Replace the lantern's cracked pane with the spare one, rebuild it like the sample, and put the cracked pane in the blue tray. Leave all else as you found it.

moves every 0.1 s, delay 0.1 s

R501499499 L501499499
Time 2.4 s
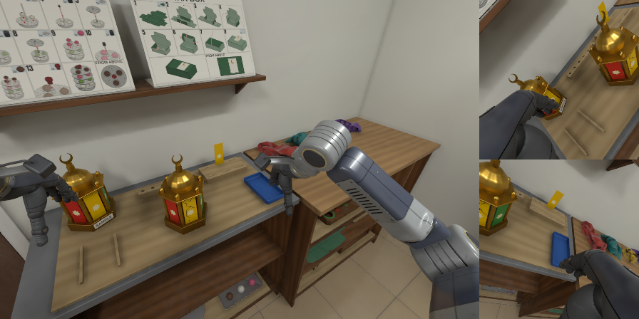C532 R526594355500600500482500598096t515488623i521606624m504606625r487607622l472604602e591585303 L404583327500600500518500402096t515512623i521394624m504394625r487393622l472396602e373577249 E489532

R500498499 L501498499
R500494499e499495500 L500494499e500495501
R500489499e500489500 L500488499e500489500
R501483498e500484500 L500483498e500484500
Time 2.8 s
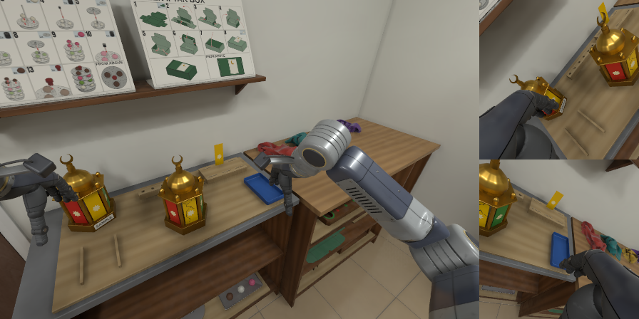C532 R526594355500600500482500598096t515488623i521606624m504606625r487607622l472604602e591585302 L404583327500600500518500402096t515512623i521394624m504394625r487393622l472396602e373577249 E489532

R501479498e500480501 L501479498e500480501
R501474499e499477502 L501474499e500477503
R501475499e498478502 L501475499e501478503
R500477499e499479501 L501477499e500478502
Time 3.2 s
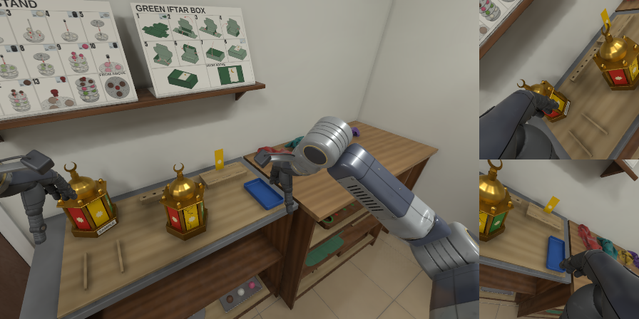C532 R526592355500600500482500598096t515488623i521606624m504606625r487607622l472604602e591584303 L405581327500600500518500402096t515512623i521394624m504394625r487393622l472396602e373575249 E489532

R500481499e500481500 L500481499e500481500
R500481499e500481500 L500481499e500481501
R501481499e500481500 L500481499e500481501
R501481499e499482500 L501481499e500482501
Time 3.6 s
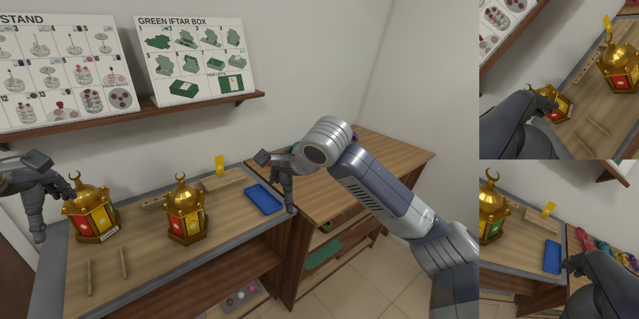C532 R526592355500600500482500598096t515488623i521606624m504606625r487607622l472604602e591584303 L404581327500600500518500402096t515512623i521394624m504394625r487393622l472396602e373575249 E489532

R501480499e499481500 L501480498e500481501
R500480499e499480500 L501480498e500480501
R500479499e500480500 L500479499e500480501
R501479498e500479500 L500478499e500479501
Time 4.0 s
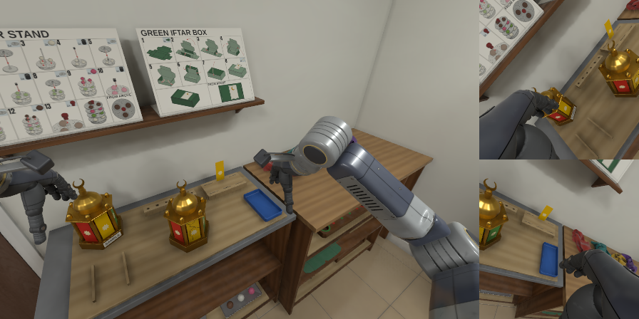C532 R526593355500600500482500598096t515488623i521606624m504606625r487607622l472604602e591585303 L405581327500600500518500402096t515512623i521394624m504394625r487393622l472396602e373577249 E489532

R501479498e500479500 L501478499e500479501
R501479499e499480500 L501479498e500480501
R500478499e499479501 L501479498e500480501
R500480499e499480501 L500480499e500480501
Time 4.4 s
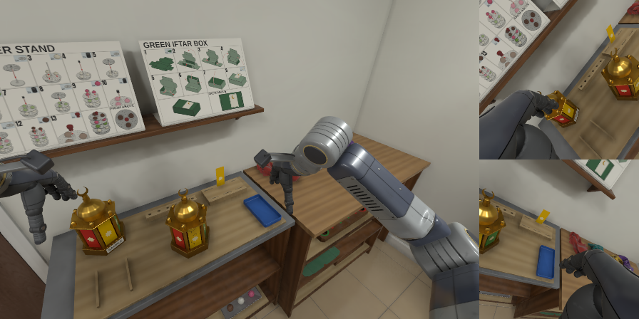C532 R526593355500600500482500598096t515488623i521606624m504606625r487607622l472604602e591586303 L405581327500600500518500402096t515512623i521394624m504394625r487393622l472396602e373577249 E489532

R501481499e499482500 L500480499e500481501
R501479499e499480500 L501479499e501480501
R500479498e500479500 L501479499e500479501
R500482498e500481500 L501482499e500482500
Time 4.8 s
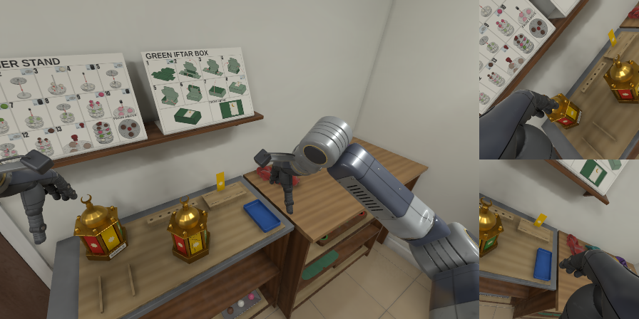C532 R526593355500600500482500598096t515488623i521606624m504606625r487607622l472604602e591584303 L405581327500600500518500402096t515512623i521394624m504394625r487393622l472396602e373576249 E489532

R501486499e500485498 L500487498e500485499
R501492499e500491499 L501492498
hold
hold
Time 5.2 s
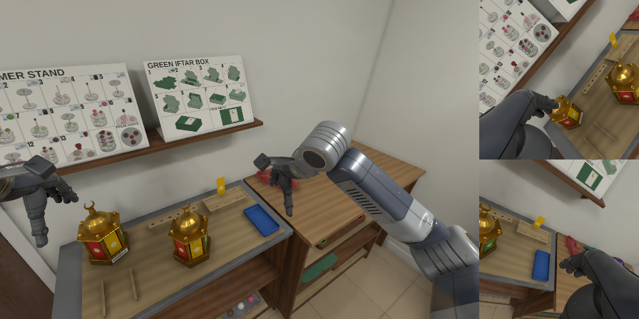C532 R526595355500600500482500598096t515488623i521606624m504606625r487607622l472604602e592586302 L405583327500600500518500402096t515512623i521394624m504394625r487393622l472396602e373577249 E489532

hold
hold
hold
hold
R499500498
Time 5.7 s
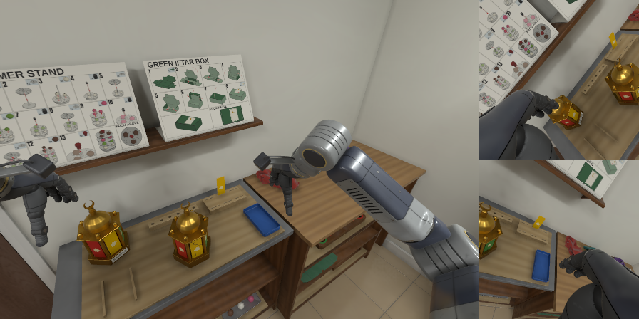C532 R526594355500600500482500598096t515488623i521606624m504606625r487607622l472604602e592585302 L405583327500600500518500402096t515512623i521394624m504394625r487393622l472396602e373577248 E489532

R496503497501499501500e493509501 L500499499
R491507497502497501500e489516501
R488510496502496501500e486523500
R485513494502496501500e482529499
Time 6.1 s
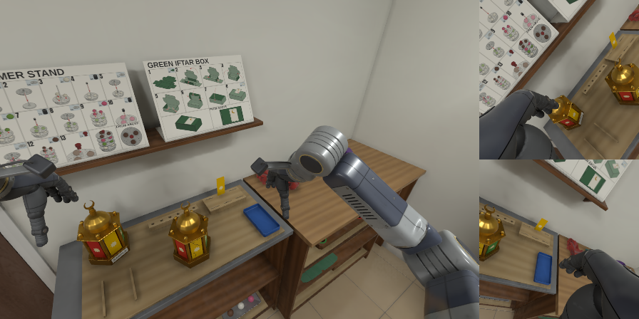C532 R523597355499600501480498598096t515488623i521606624m504606625r487607622l472604602e589589302 L404583327500600500518500402096t515512623i521394624m504394625r487393622l472396602e373577249 E489532

R483516491502496502500e478534496
R482518489502496502500e475537493
R483520487502497501500e472539489
R483523485502497501500e471539485
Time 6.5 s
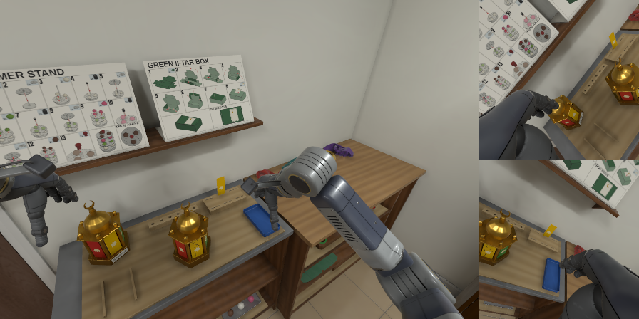C532 R515606351496600504473495596096t515488623i521606624m504606625r487607622l472604602e577608299 L404583327500600500518500402096t515512623i521394624m504394625r487393622l472396602e373577248 E489532

R485524483501498501500e471538480
R488524481e471536476
R491524479499500500500e472532473
R494524478498500499500e475528472
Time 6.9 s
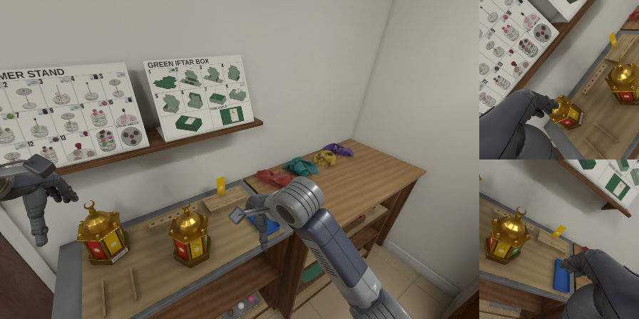C532 R509615344495600505472494596096t515488623i521606624m504606625r487607622l472604602e568620292 L404583327500600500518500402096t515512623i521394624m504394625r487393622l472396602e373577248 E489532

R497523479498501498500e479524472
R499520480498501498500e483519473
R500517482498501498500e487515476
R502514485498501498500e490511481
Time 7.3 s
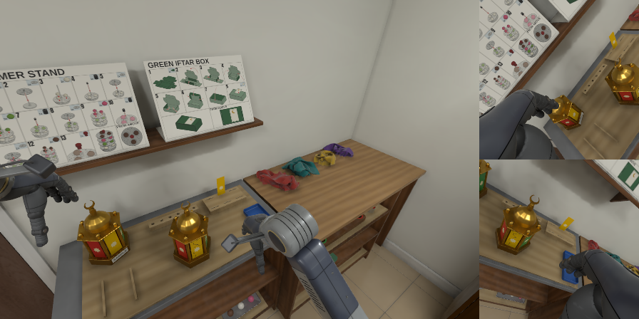C532 R508625336498600502473498596096t515488623i521606624m504606625r487607622l472604602e558631280 L405583327500600500518500402096t515512623i521394624m504394625r487393622l472396602e373577249 E489532

R502510489e493507487
R502505493499501499500e497503493
Re499500498
hold
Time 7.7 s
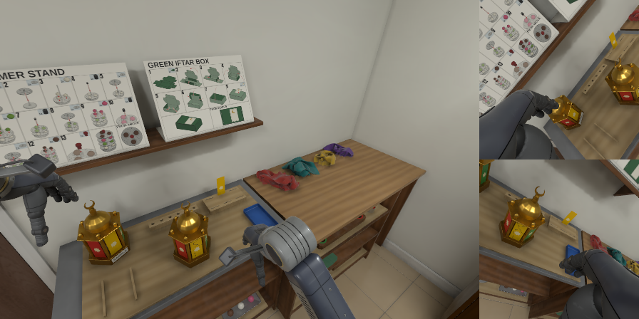C532 R508629332500600500474500597096t515488623i521606624m504606625r487607622l472604602e555635273 L405583327500600500518500402096t515512623i521394624m504394625r487393622l472396602e373577249 E489532

R501500499
hold
hold
hold
R502499498
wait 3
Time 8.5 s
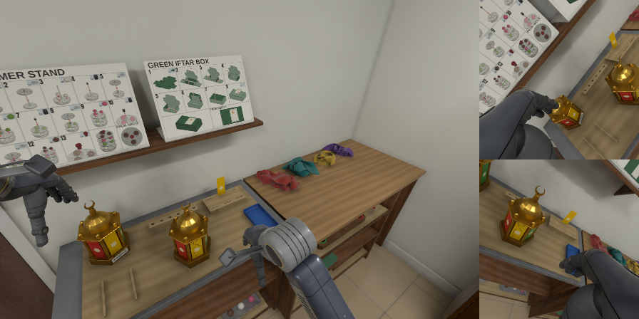C532 R508629332500600500474500597096t515488623i521606624m504606625r487607622l472604602e555635273 L404583327500600500518500402096t515512623i521394624m504394625r487393622l472396602e373577249 E489532

B501499501
B507495504
B515490510
B523484515
B530479520
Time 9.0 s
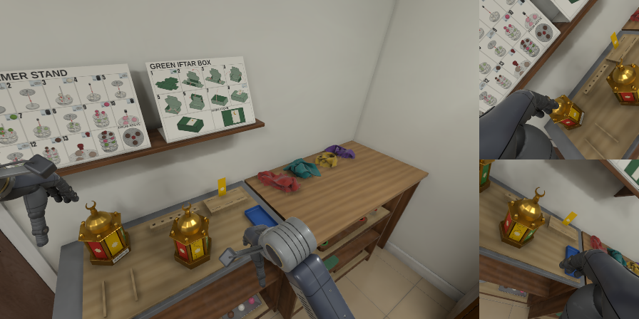C532 R508628332500600500474500597096t515488623i521606624m504606625r487607622l472604602e556635275 L405583328500600500518500402096t515512623i521394624m504394625r487393622l472396602e374577251 E489532

B537474524
B543471528
B547468531
B551466534
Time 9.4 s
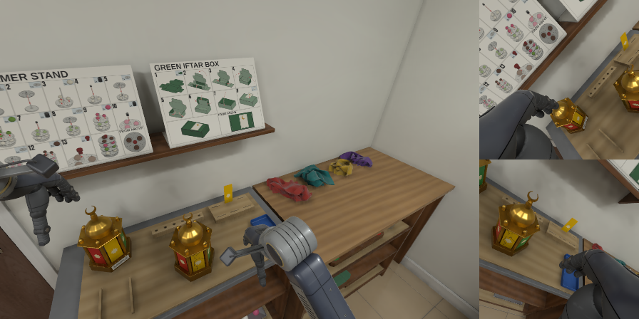C532 R508629332500600500474500597096t515488623i521606624m504606625r487607622l472604602e556635277 L405583328500600500518500402096t515512623i521394624m504394625r487393622l472396602e374577251 E489532

B553465535
B555464536
B555464536
B553464535
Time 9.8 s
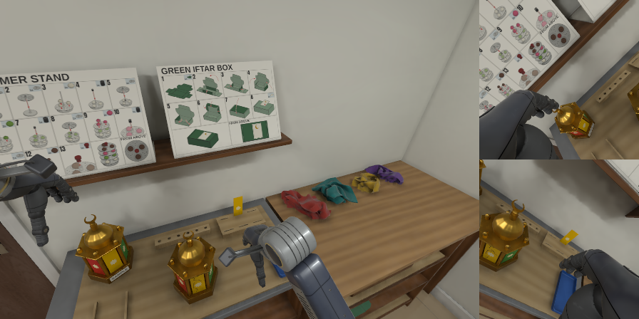C532 R508629332500600500474500597096t515488623i521606624m504606625r487607622l472604602e555635273 L404583328500600500518500402096t515512623i521394624m504394625r487393622l472396602e373577249 E489532

B550466533
R501499497 B546469530
B541472527
B535476523
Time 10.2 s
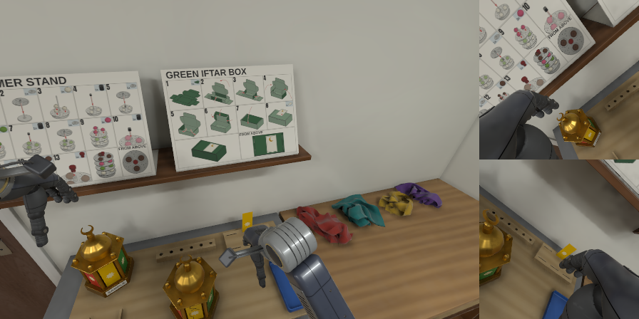C532 R508629331500600499474500597096t515488623i521606624m504606625r487607622l472604602e555635274 L404583327500600500518500402096t515512623i521394624m504394625r487393622l472396602e373577249 E489532

B528480519
B521486514
B513491509
hold
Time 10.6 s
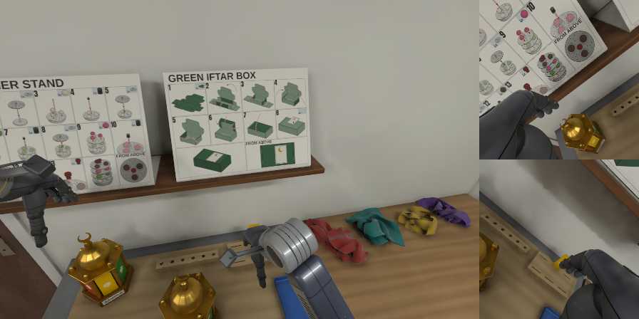C532 R508629331500600499474500597096t515488623i521606624m504606625r487607622l472604602e554635271 L404583327500600500518500402096t515512623i521394624m504394625r487393622l472396602e372577247 E489532

hold
hold
hold
hold
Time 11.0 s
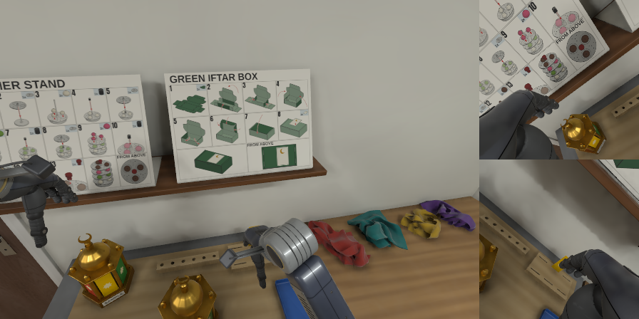C532 R508628331500600500474500597096t515488623i521606624m504606625r487607622l472604602e555635273 L405583327500600500518500402096t515512623i521394624m504394625r487393622l472396602e373577249 E489532

hold
hold
hold
hold
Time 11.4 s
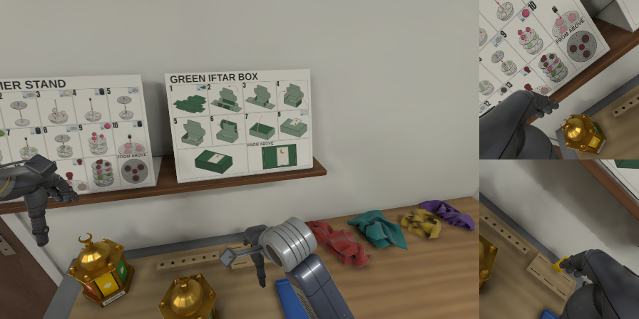C532 R508629332500600500474500597096t515488623i521606624m504606625r487607622l472604602e555635272 L404583328500600500518500402096t515512623i521394624m504394625r487393622l472396602e373577248 E489532

hold
E501502
E508519
E520547
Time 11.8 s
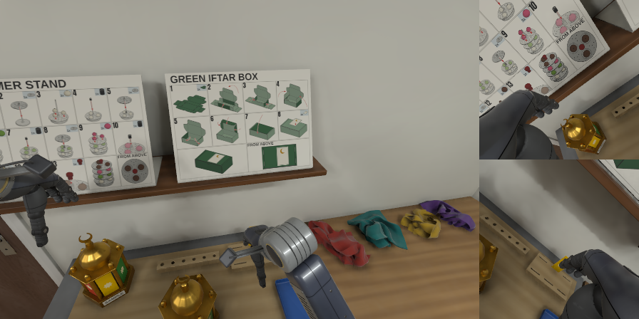C532 R509628332500600500474500597096t515488623i521606624m504606625r487607622l472604602e555635273 L405583328500600500517500402096t515512623i521394624m504394625r487393622l472396602e373577249 E489532

E532576
E538589
E535581
E523554
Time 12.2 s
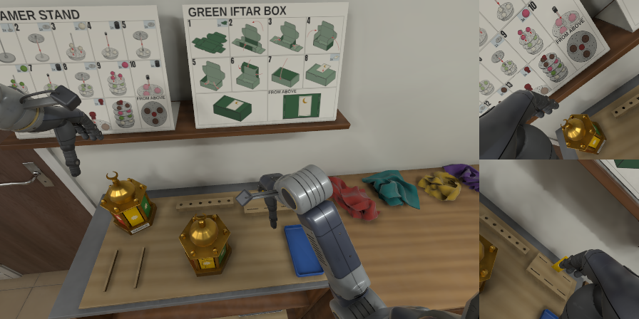C550 R522621332500600500487500599096t515488623i521606624m504606625r487607622l472604602e561628268 L419576342500600500505500400096t515512623i521394624m504394625r487393622l472396602e377569268 E497549

hold
hold
hold
hold
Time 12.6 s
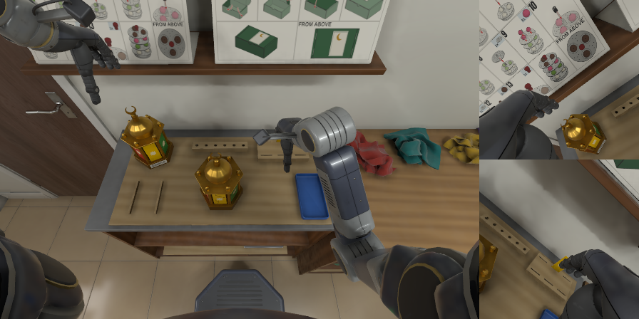C558 R528618333500600500493500600096t515488623i521606624m504606625r487607622l472604602e563625267 L426573349500600500499500400096t515512623i521394624m504394625r487393622l472396602e380567277 E500557

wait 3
Rr500499500
Ri501500500m501500500r500480501l501492504
Ri502500500m502500500r501448487l503463506
Ri502500500r502437457l507439486
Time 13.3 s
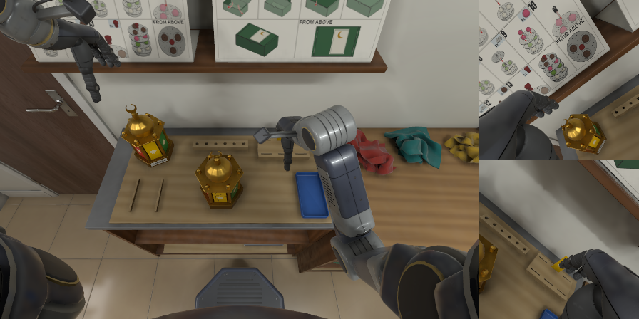C558 R528618333500600500493500600096t515488623i522605624m505606625r488582622l473592608e563625267 L426573349500600500499500400096t515512623i521394624m504394625r487393622l472396602e380567277 E500557

Rr502458447l506446460
Rr502486460l505473456
Rr501499487l501496473
Rr500500498l500500491
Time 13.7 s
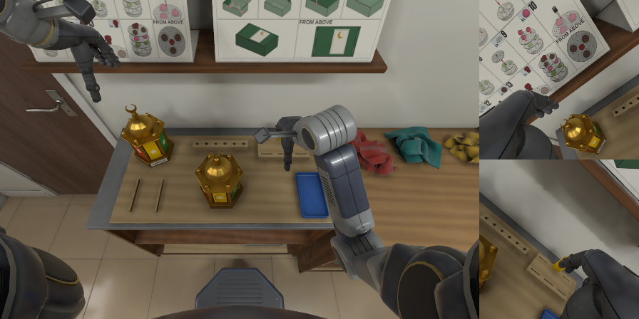C558 R528618333500600500493500600096t515488623i523606624m506606625r490540569l479538567e563625267 L426573349500600500499500400096t515512623i521394624m504394625r487393622l472396602e380567277 E500557

Rr500500498
Rl500500498 Lr500502500
Li501500500m501500500r500520501l501508504
Rr500500498l501500498 Li502500500r501552487l503537506
Rr500500499l500500498 Li502500500m502500500r502562458l507561486
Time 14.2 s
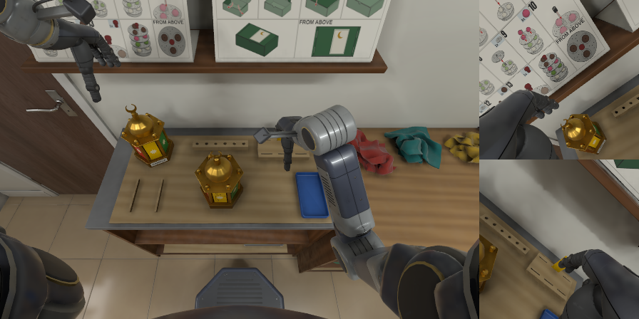C558 R528618333500600500493500600096t515488623i523606624m506606625r490540567l479539562e563625267 L426573349500600500499500400096t515512623i522394624m504394625r488406623l472401605e380567277 E500557

Lr502542447l506554460
Lr502515460l505527455
Lr501502486l501504473
Lr500500498l500500491
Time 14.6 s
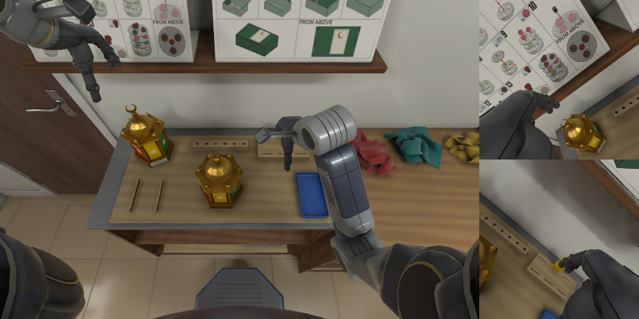C558 R528618333500600500493500600096t515488623i523606624m506606625r490540566l478539560e563625267 L426573349500600500499500400096t515512623i523394624m506394625r490460569l479462567e380567277 E500557

Rt500504501i501493501m500496500 L501500498r500500498
Rt500512501i501485501m500488500 L501505495500503500500r500499497l500500498
Ri500486501m500488500 L501512491500506500500r500500498
Rt500513500i500489500m500488500 L500522485500510500500r500500499l500500498
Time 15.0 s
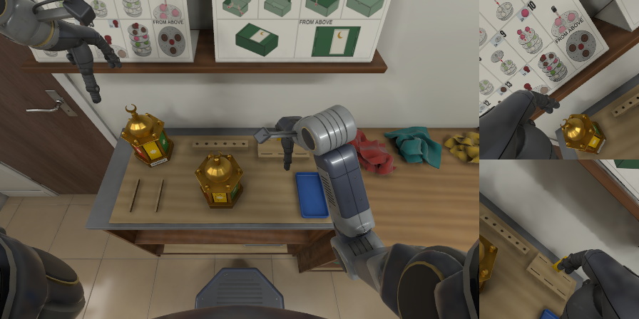C558 R528618333500600500493500600086t515496624i524594626m506599625r490540566l478539560e563625266 L426574348500600500496500400096t515512623i523394624m506394625r490460567l479462562e379569275 E500557

Rt500512500i500489500m500488500 L499530480500515500500r500500499l500500498
Rt500513500i500489500m500488500 L500535476500518500500
R500499499t500506500i500496500m501489500 L500538475500518500500e502535466
R495500500t500505500i500496500m501495500 L500539476500518500500e505534465
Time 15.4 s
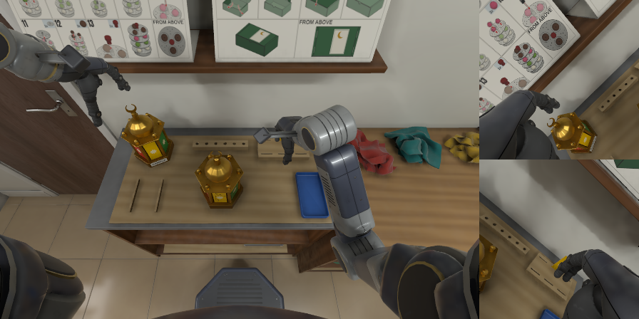C558 R528618333500600500493500600057t515510624i524581626m506584625r490540566l478539560e563625267 L425588339500600500473500404096t515512623i523394624m506394625r490460566l478461560e379584263 E500557

R487500501500501500500t500504500m500496500 L500539477500518500500e509533467
R475500502 L500539480500518500500e512531470
R463499503500502500500t500509499i499495499m500494499r500500499l500501499 L500540482500519500500e514528473
R454500504500503500500t500501500i500499500m500499500r499500500 L500541484500519500500e515525477
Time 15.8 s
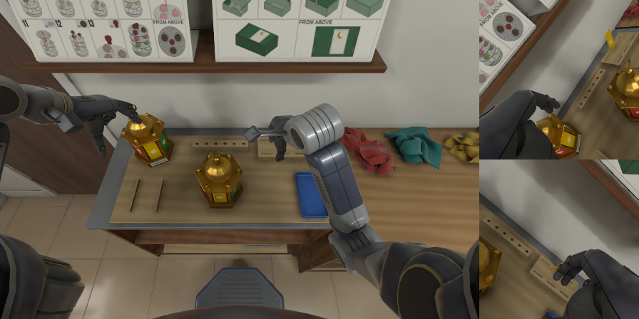C558 R520618334500600499494501600049t515515624i524578626m506578625r490540566l478539560e561622273 L425606330500600500448500414096t515512623i523394624m506394625r490460566l478461560e384598249 E500557

R450500505501503500500i500501500m500501500r499500500l501500500 L500541487500518500500e515521480
R449501504501502500500r500500501 L500542489500518500500
R450502504500502501500 L500542491500519500500
R454506503500502501500 L501541493500518501500
